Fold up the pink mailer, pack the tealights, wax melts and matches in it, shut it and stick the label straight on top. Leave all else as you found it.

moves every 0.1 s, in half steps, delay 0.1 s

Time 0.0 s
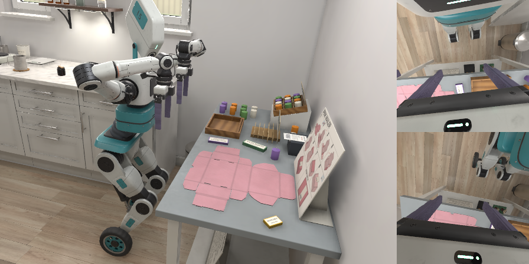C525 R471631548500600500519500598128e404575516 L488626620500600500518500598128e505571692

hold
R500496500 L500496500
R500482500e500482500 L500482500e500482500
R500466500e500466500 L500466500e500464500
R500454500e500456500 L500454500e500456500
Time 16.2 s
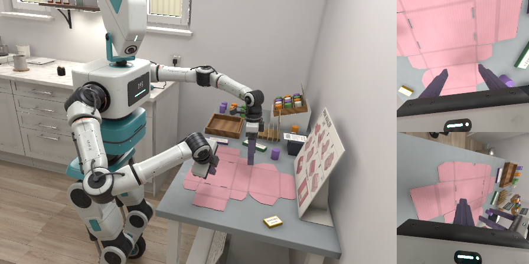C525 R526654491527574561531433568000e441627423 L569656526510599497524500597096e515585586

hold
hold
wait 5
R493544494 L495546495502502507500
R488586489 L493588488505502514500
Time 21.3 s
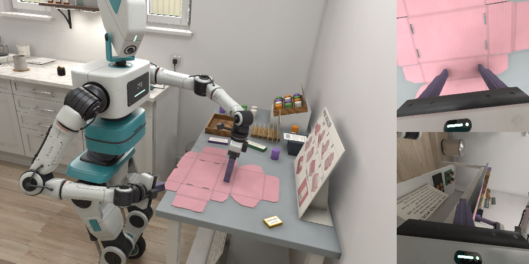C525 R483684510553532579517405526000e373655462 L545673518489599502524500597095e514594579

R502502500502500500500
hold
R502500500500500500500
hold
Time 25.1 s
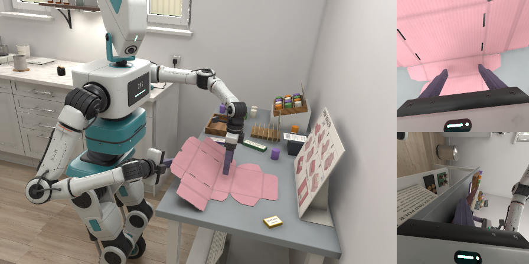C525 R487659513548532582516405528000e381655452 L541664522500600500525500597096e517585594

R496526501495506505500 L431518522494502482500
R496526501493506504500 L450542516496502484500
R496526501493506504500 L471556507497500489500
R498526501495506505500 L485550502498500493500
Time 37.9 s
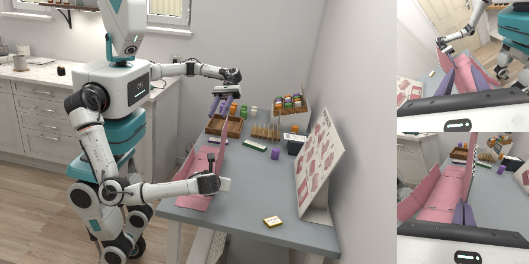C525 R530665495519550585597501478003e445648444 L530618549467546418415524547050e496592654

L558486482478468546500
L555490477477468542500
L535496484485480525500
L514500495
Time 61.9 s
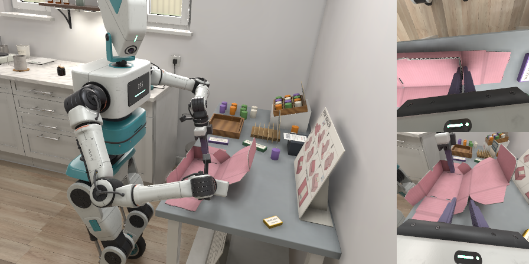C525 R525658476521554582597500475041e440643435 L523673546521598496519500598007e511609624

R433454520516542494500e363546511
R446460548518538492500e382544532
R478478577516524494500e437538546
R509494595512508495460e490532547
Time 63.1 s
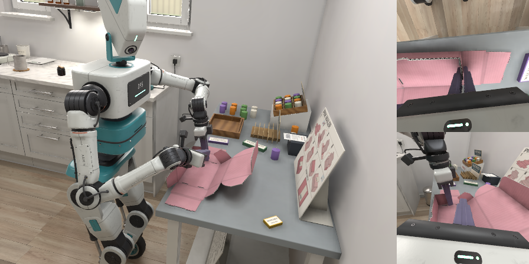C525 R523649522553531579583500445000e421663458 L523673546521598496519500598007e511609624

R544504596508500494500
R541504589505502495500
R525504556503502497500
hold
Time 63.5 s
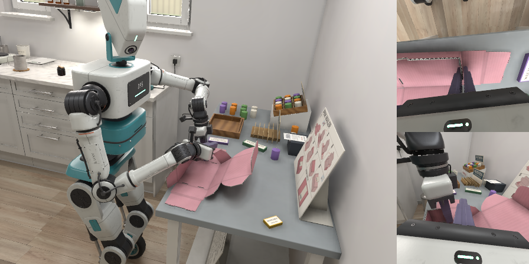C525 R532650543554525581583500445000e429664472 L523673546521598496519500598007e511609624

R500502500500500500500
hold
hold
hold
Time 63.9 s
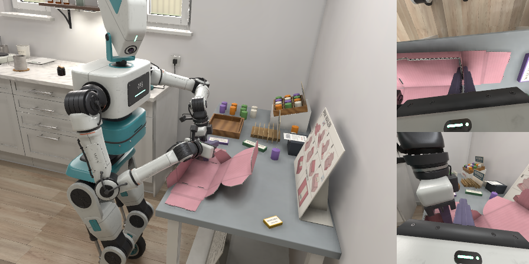C525 R533650545554524581583500444000e430664473 L523673546521598496519500598007e511609624

hold
L500500502
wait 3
R498508500
R498518501
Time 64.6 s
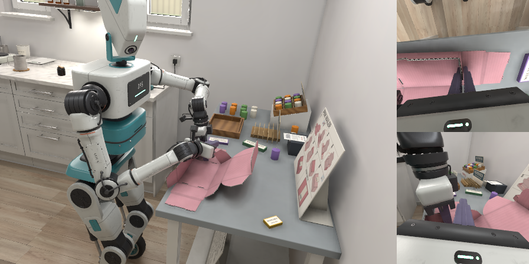C525 R533650545554524581583500444000e430664473 L522673546521598496519500598007e511609624

R500522502
R500520500
R500520500
R500520500
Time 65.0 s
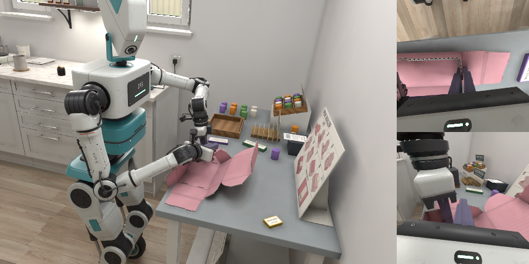C525 R532654545554524581583500444000e428665473 L522673546521598496519500598007e511609624

R500520500
R500520500
R500518498
hold
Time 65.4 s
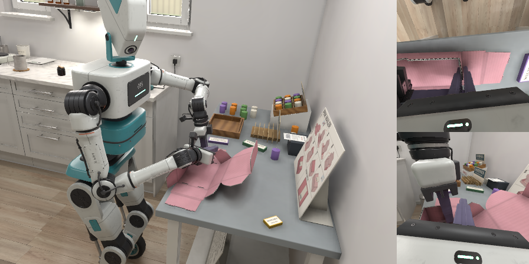C525 R532657546554523581583499445000e427665473 L522673546521598496519500598007e511609624

hold
hold
hold
R503522497
R503528497
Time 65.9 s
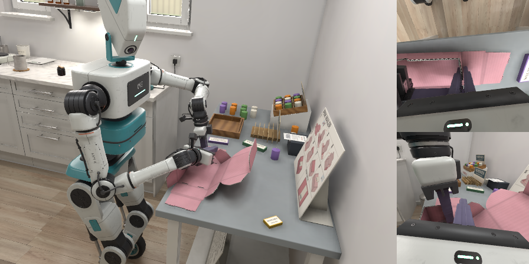C525 R532657546554522581583499445000e427665473 L522673546521598496519500598007e511609624

hold
R503512497
hold
hold
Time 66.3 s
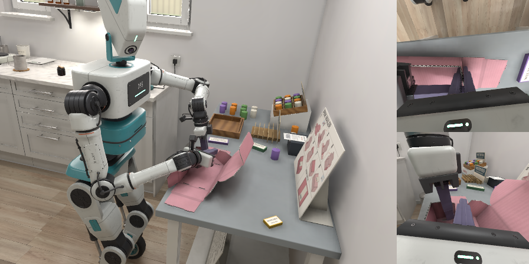C525 R532660545554524581583500445000e426665473 L522673546521598496519500598007e511609624

hold
R503510497
R503516497e496502507
hold
hold
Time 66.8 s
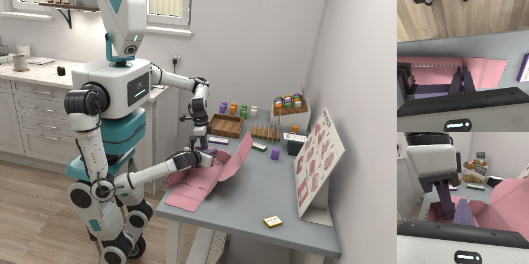C525 R532661545554524581583500445000e426665474 L522673546521598496519500598007e511609624

hold
R500506500
hold
hold
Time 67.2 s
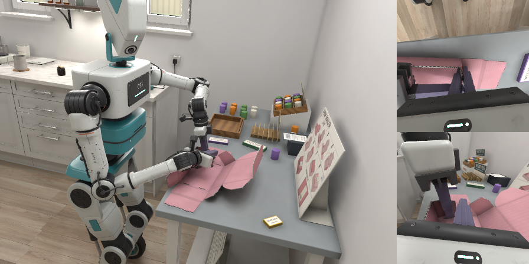C525 R532662545554526580583501444000e426665474 L522673546521598496519500598007e511609624

hold
R500506500
R500510500
hold
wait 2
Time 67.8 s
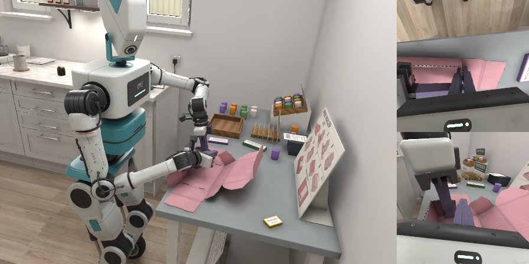C525 R532662545554527580583501444000e426665474 L522673546521598496519500598007e511609624

hold
hold
hold
R502508500
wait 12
R501480502
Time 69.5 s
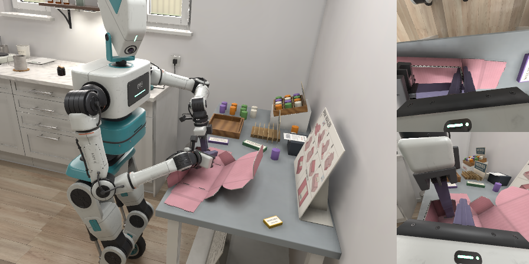C525 R532663545554527580583502444000e426665474 L522673546521598496519500598007e511609624

R501450502
R500428502
R495434495
R483460461498498500500e501496473
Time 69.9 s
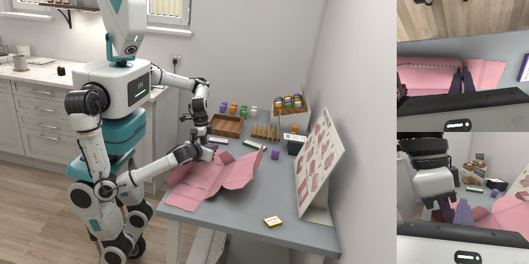C525 R532652545554525580583500444000e429665473 L522673546521598496519500598007e511609624

R467484426493496502500e484494450
R459496409493494504500e475490436
R459498409493494504500e472486433
R459498409493494504500e471484435
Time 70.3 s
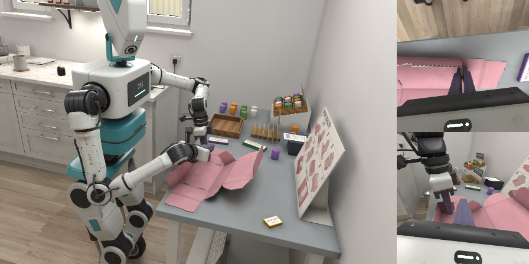C525 R525648529551530581585499447000e426663464 L522673546521598496519500598007e511609624

R460498407493494504540e473482437
R462498406492494506540e474478440
R466498405492494506540e479474443
R473498404492494506540e483472446
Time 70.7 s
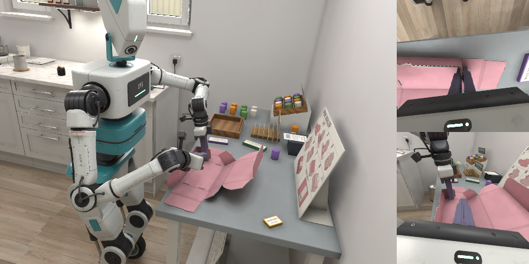C525 R517647508547536581587499450011e420659450 L522673546521598496519500598007e511609624

R475498403492496506540e484472449
R476498401491496504540e488470451
R473502404490496506540e487468455
R464514416483498510540e478466457
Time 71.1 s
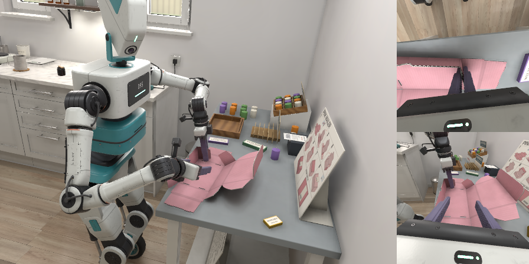C525 R511647487543543579588499453090e416653439 L522673546521598496519500598007e511609624

R453532432473502516528e465468460
R441554462464508520500
R439564487461512523500
R461542498476508514500
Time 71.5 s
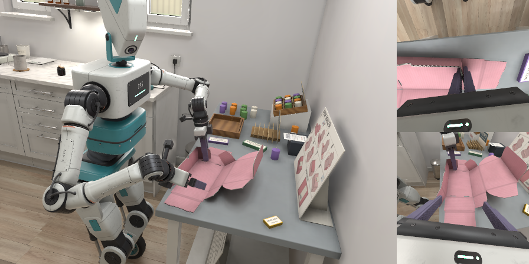C525 R499657475538567563586500448128e406645429 L522673546521598496519500598007e511609624

hold
R500502500498500501500
R500500500
hold
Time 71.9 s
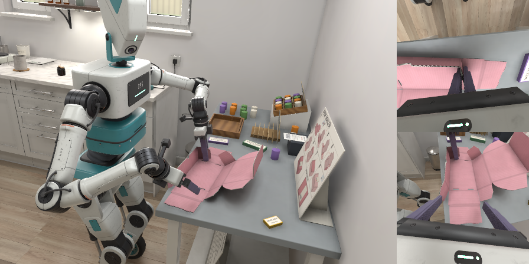C525 R497659475538571560585499447128e404645429 L523673546521598496519500598007e511609624

R504500499502498500500 L498494500500500500540
R526498486507494498500 L491458502500500500540
R550494474512488495500 L484420500500500500540
R560494468514484493500 L480418481500502502540
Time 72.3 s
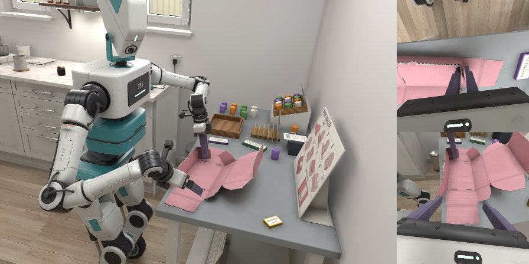C525 R501659473536568563587500450128e407644428 L521666547521598496519500598026e511608624

R561496470514484493500 L483438454501506502523
R560504476510486492500 L492472428501508502500
R553516485505490495500e561502513 L504504412501510502500
R536538505498494500500 L530532421501512502500
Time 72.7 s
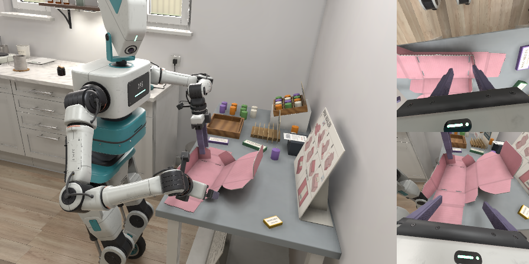C525 R515660467530560574593500462128e425644429 L519656532519598496524500597059e516602609

R516554525491498502500 L552550441500514502500
R512552542491502502500 L546570466500512502500
R515540553 L529578485500510500500
R521520557504500499500 L516560494498508500500
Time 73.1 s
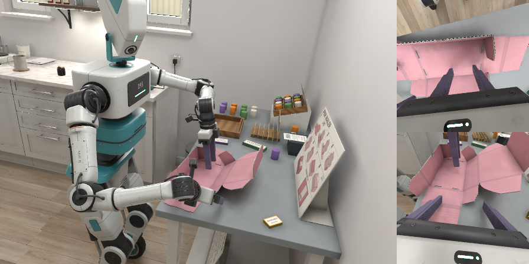C525 R519670475529564572593500463128e428647434 L528670523516599495533499594059e515607602

R524506560512500495500 L507534498498506500500
R525500562517502492500 L504516501
R524500558516500494480e509526537
R517496537513500497500
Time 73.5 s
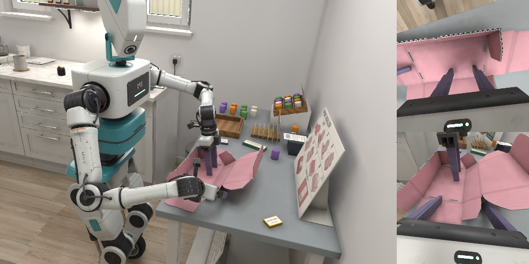C525 R524671489531554578593500463128e430652441 L528673523516598494535500594059e515608602

R509488515511500499460
R503486505506500500460
R503486505502500500460
R505488505500500500460
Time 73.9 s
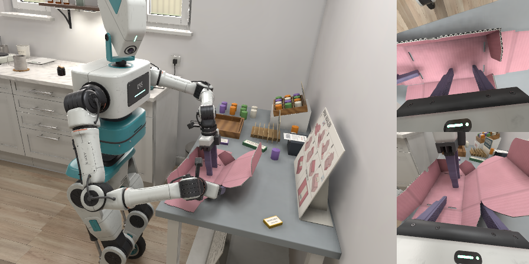C525 R525668491532550581593501463090e431652442 L528673523516599494535500594059e515608602

R503490505500500500460
R500494506501500502460
R501496504500500500478
hold
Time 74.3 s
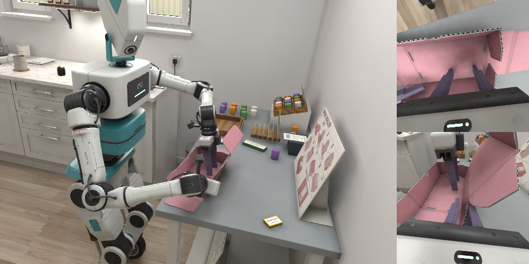C525 R526666492532550581593502462021e432652442 L528673523516599494535500594059e515608602

R500498502500500500500
hold
R502500500500498500479
R502500500
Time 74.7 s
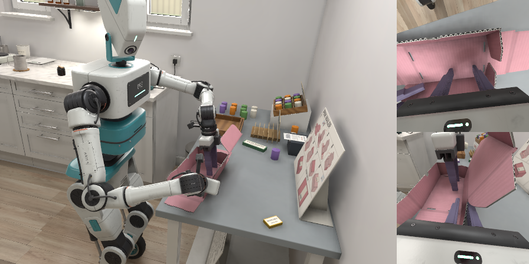C525 R526665492532550581593502462011e432652442 L528673523516599494535500594059e515608602

R502502500500500500500
hold
R500504500
R500508500
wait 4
R502506500 L488476514499510498500
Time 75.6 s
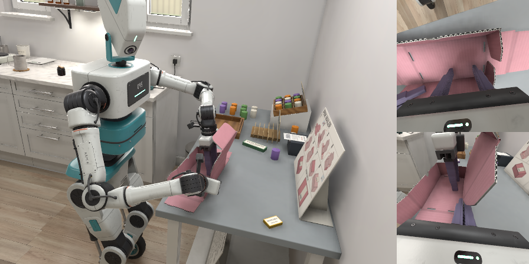C525 R526665492532550581593501463003e432652442 L528673523516598494535500594059e515608602

R502504500 L476440529499520496500
L473420543499528498500
L471426557501532502500
L473438572504526507500
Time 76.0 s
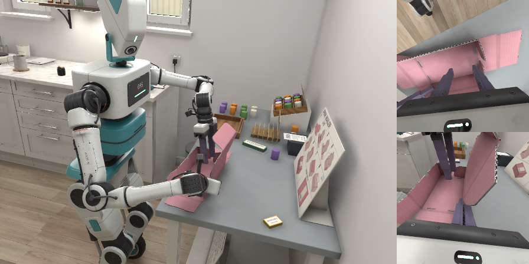C525 R526665492531550581593502463003e433652442 L523660530517598490550500587059e515603609

R502502500500498500500 L480450578506512510540
R504502501500496500500 L492468572504484509540
R504502499499496498500 L505484561500458508540
R502502499499496498500 L510494550500444506540
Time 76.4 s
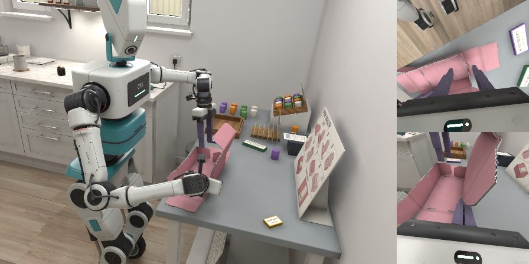C525 R526665492529550582594502465003e434651442 L520651545511599492549502587063e513598623

R502502499500496500500 L512500542500442506540
R504502499500496500500 L513502538500442506532
R504502499499496498500 L513502538499442506500
R504502501499496498500 L513504536499444504500
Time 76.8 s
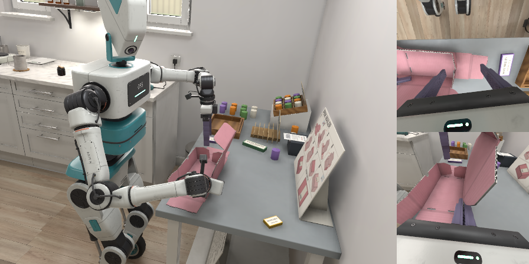C525 R527665492527550582595502468003e436650442 L523651555509600496501504600127e510598632

R504502501500496500500 L512508534499444504500
R502502499500496500500 L511512530499444504500
R502502499499496498500 L512516528499444506500
R504502499499496498500 L513520524499444506500
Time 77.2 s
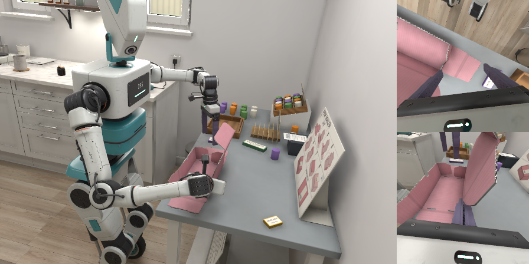C525 R527665492524550583596502471003e438649442 L526653562507600499458504591128e508599636

L513524522499444504500
R502502500500496500500 L512530518499444504500
R502502500 L511532515499444504500
R504502501499496498500 L511534513499444504500
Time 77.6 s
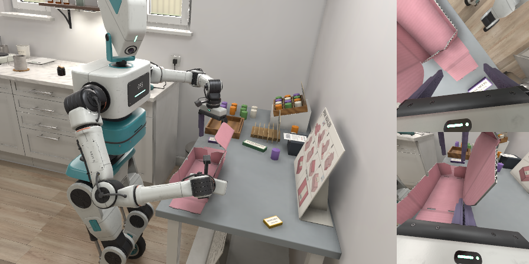C525 R528665492522550584596503474003e440649442 L528660566503600500424502565128e506602638

R504504501499496498500 L511536513499444504500
R502506500 L511536513499444504500
R500508498 L511532513499446504500
L506520508499468504500
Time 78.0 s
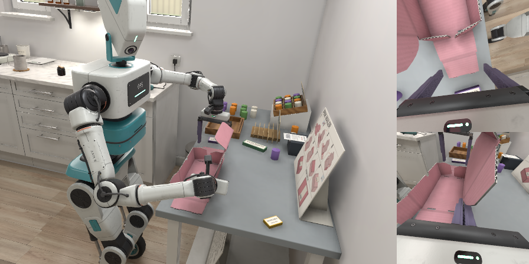C525 R528665492521550584597502475003e441648442 L530666569500600501405500532128e505605639

R500508498500500500500 L503506503500490502500
hold
hold
hold
L502514500
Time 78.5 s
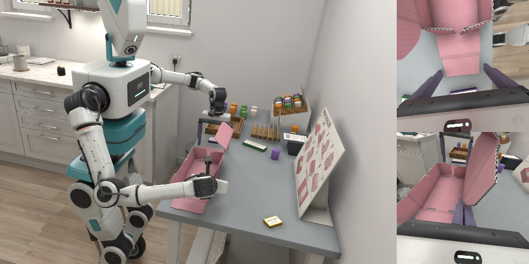C525 R528665492520550584597502475003e442648442 L531668570499600500403499522128e505606640

L502526500
L501532502
L501528502
L501518502
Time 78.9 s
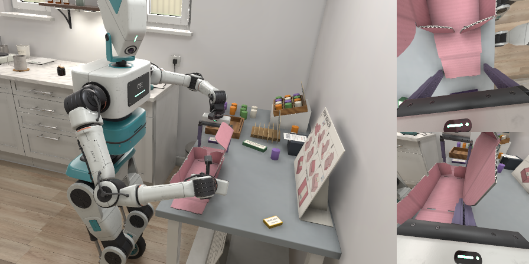C525 R528665492520550584597502475003e442648442 L531672570499600500403499523128e504608640

hold
hold
L502502499500500500488
hold
hold
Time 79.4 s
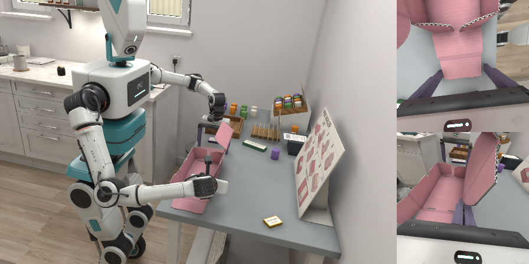C525 R528665492520550584597502475003e442648442 L531674570500600500403500523128e504609640

hold
hold
hold
L500498498
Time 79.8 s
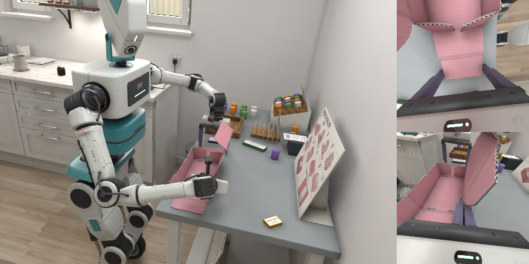C525 R528665492520550584597502476003e442648442 L531674570500600500403500523119e504609640

L499474496500500500496
L499448489
L497436481
L494436474
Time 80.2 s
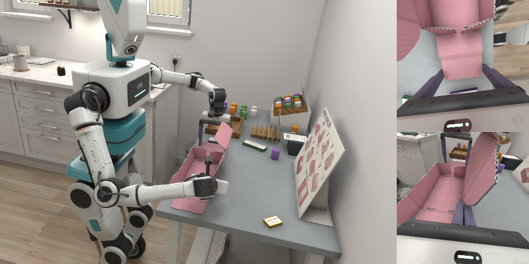C525 R528665492520549585597502476003e442648442 L531667569500600501403500523119e505607639

L492440465
L490446460
R500510500 L487452453e522472462
L489458454e519462466
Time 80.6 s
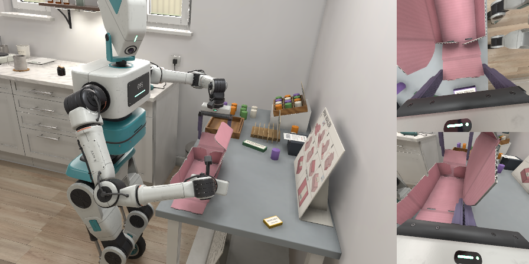C525 R528665492520549585597502476003e442648442 L529654562500600501403500523119e509602634

Re499502504 L493474469e512470478
hold
L500498500
hold
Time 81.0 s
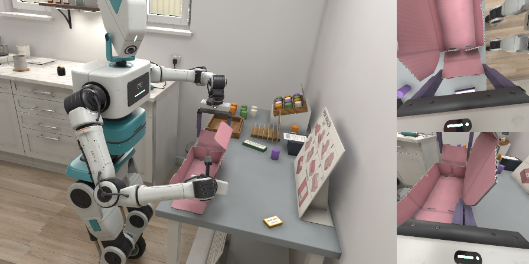C525 R528665492520548585597502476003e442648443 L527650557500600500403500523119e512597628

hold
L500500500500500500510
hold
hold
hold
